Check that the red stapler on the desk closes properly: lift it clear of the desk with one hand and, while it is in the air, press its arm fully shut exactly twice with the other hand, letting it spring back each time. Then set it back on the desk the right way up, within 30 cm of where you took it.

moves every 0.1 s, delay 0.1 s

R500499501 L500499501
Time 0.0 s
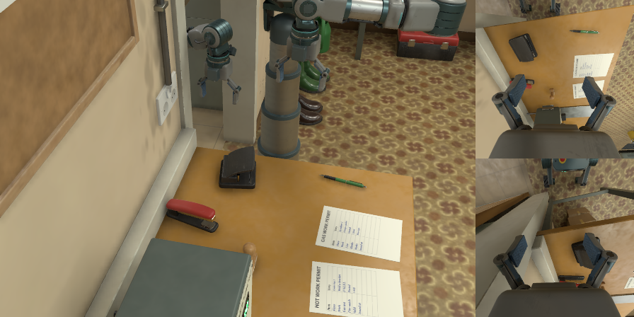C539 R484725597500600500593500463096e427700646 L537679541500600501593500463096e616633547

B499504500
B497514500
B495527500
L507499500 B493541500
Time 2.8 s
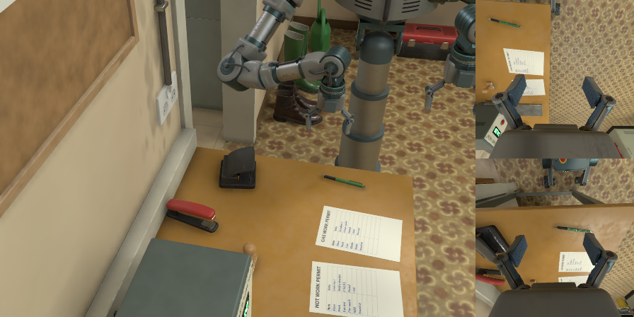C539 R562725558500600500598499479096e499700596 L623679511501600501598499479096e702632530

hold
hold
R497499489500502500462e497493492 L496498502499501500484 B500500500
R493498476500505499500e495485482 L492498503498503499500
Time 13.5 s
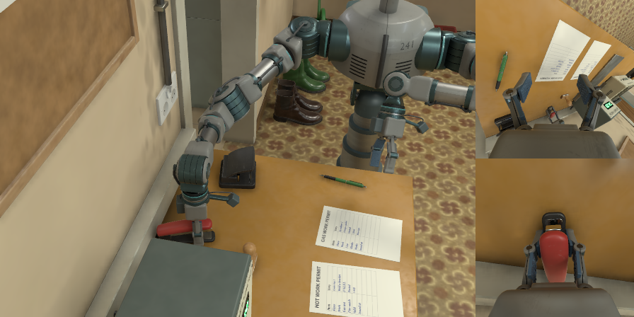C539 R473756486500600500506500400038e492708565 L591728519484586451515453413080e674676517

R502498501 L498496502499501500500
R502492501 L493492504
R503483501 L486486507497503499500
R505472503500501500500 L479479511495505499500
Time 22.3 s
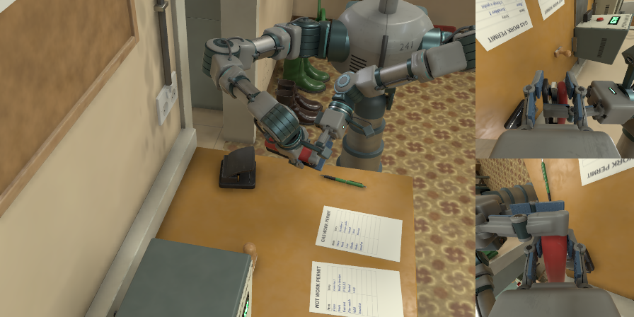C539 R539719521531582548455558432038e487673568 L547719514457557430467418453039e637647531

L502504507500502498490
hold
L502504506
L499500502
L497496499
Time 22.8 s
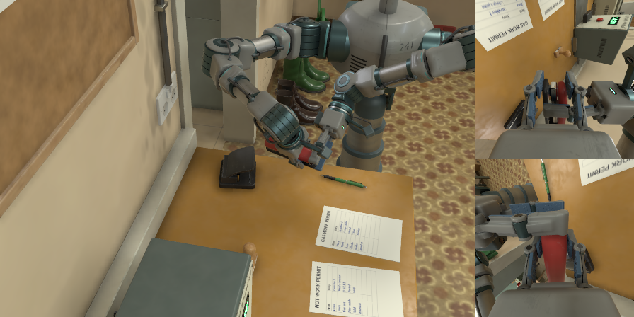C539 R539719521532582548455558432038e487673568 L547719514457557430468418453039e637647531

L498496500501501499500
L499499502501500500490
L500500502500500500490
L500500503500501499490
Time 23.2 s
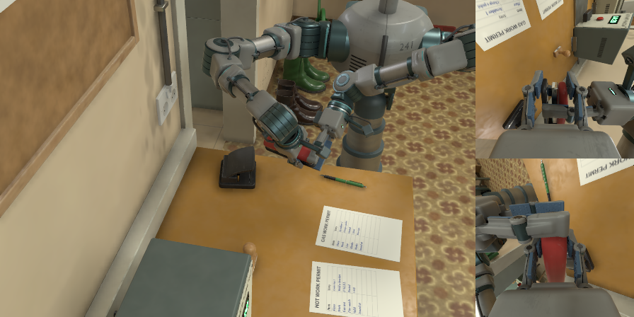C539 R538718521532582548454557432038e487673568 L546718513457558431467419453042e637646531

hold
L500500503500501500500
hold
R502496500500500500500
hold
L500500502500501500532
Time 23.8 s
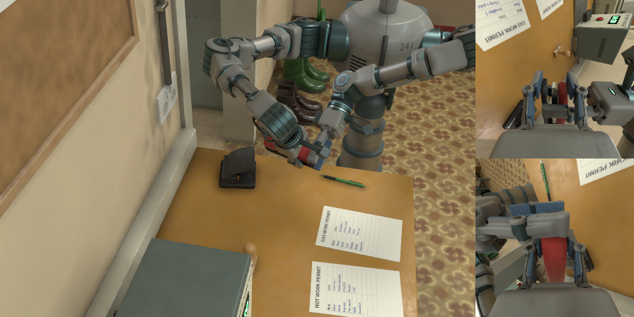C539 R538718521532582548454557432038e487673568 L546718513457558431466419453042e637646531

L498496499
R502496499 L496493497
L498494498
hold
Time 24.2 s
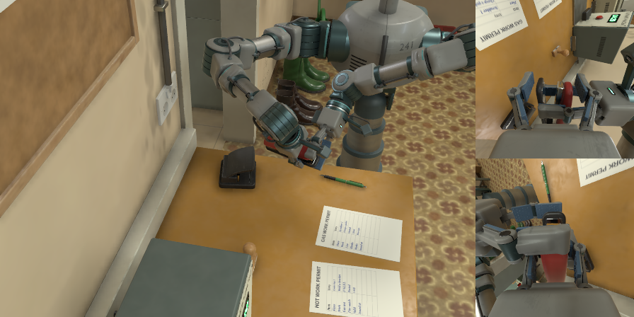C539 R539718520532582548454558432038e487673568 L545716511457558431466419453075e637646531

hold
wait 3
L503500502500500500460
L505503503500500500460
L505505504500500500460
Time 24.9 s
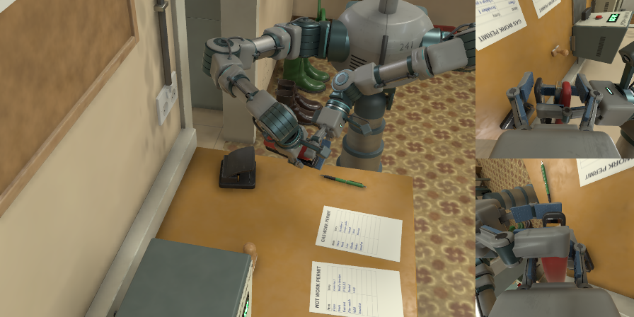C539 R539718520532582548454558432038e487673568 L545716511457558431466419453073e637646531

L506506506500500500460
L506508508499500499490
L506509509499501498490
L506508509500501498490
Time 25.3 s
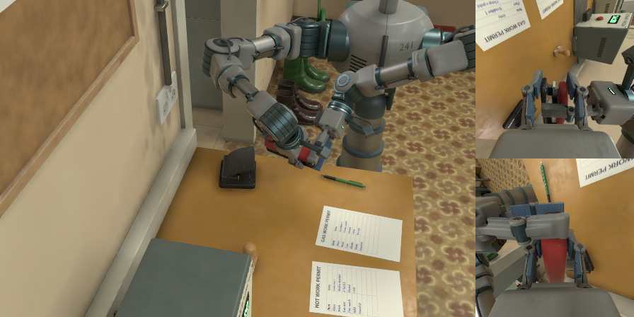C539 R539719521532582547455557432038e487673568 L547718513457557430467418453045e637647531

L506507509500501498490
L505505508500501498490
L504505507500502498490
L503504507500502498490
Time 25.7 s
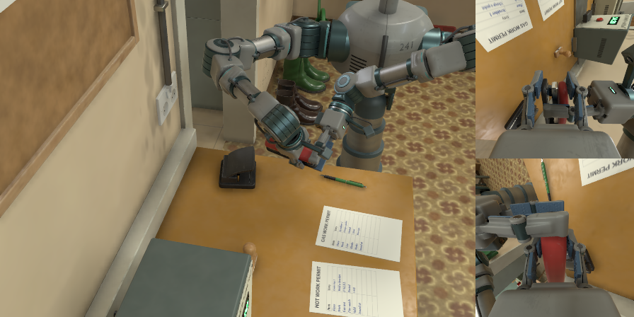C539 R539720522531582549455558432038e487673568 L548719514457557430467418453042e637647531

L503504506501501498490
L503504506501501498490
L503504506500502498490
hold
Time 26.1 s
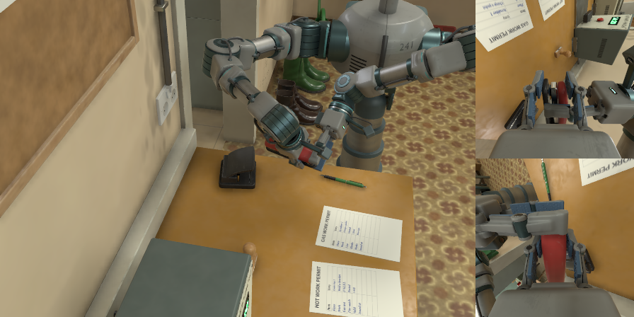C539 R539719521532582549455558432038e487673568 L548719514457557430467418453039e637647531

hold
L500499502
L497495498501501498500
L497495498
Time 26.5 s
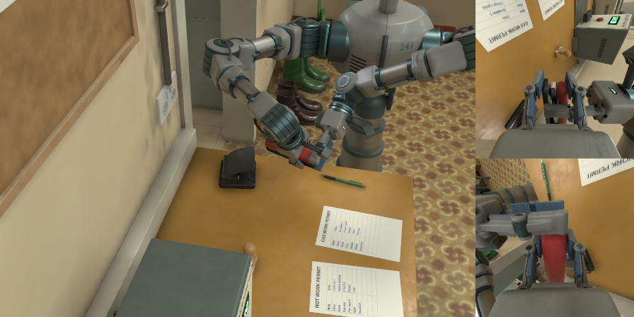C539 R539719521532582548455558432038e487673568 L547719513457557430467418453040e637647531

L500498501500500500490
L501499502500500500490
L501500502500500500490
L500500502500501500490
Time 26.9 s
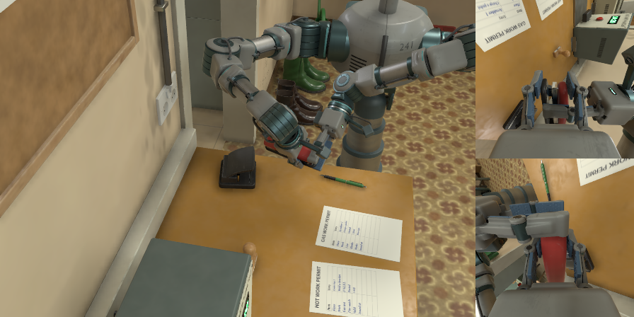C539 R538718521532582548454558432038e487673568 L547718513457558430466418453043e637646531

hold
hold
L498495499500500500531
L496491496
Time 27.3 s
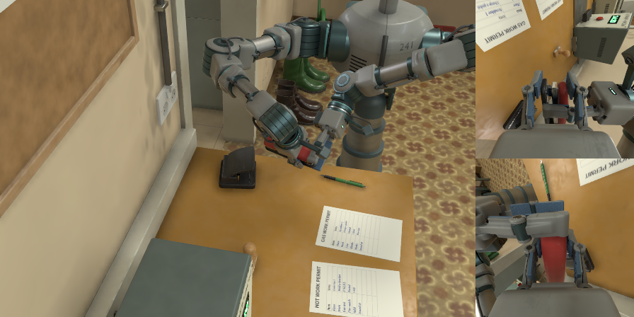C539 R538718521532582548454558432038e487673568 L547718512457558431466418453043e637646531

L497493497
hold
L501498501500500500500
hold
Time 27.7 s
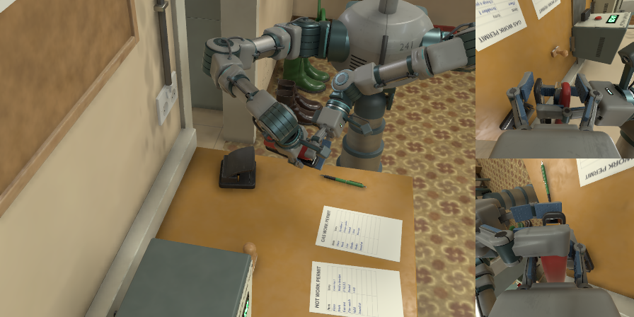C539 R539718520532582548454558432038e487673568 L545716511457558431466419453074e637646531

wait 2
L507491509500500500508
R500498500 L513483519
R490498495499499501500 L516479524
R478498489497499502500 L516480524
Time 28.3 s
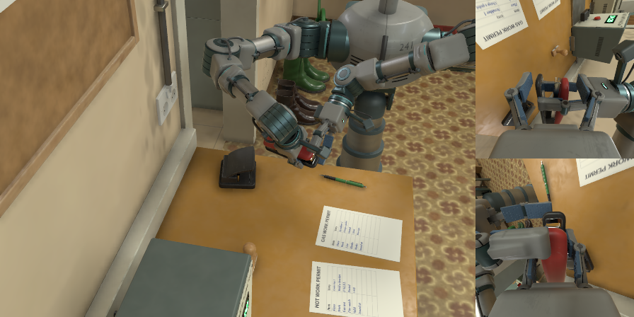C539 R538718520532582548454558432038e487673568 L547713515457558431466419453082e639643533

R466500483495498502500 L513483520
R458502479493496503500 L510486516
R454505477492495504500 L509488513
R455507477491495505500 L509489512
